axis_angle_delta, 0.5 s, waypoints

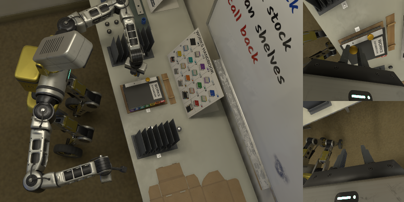R 355 -414 247, 0 0 -100, 34 -94 0, 44. L 402 160 155, 0 0 -100, 98 -20 0, 24. Base. Camera 501 -643 1916, 1 35 -94, 99 15 6

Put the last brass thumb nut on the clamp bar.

right position: 0.0 0.1 0.0
left position: -0.2 0.4 -7.1; rotation: 0.01 0.00 1.00 9.4; gripper: 0.0
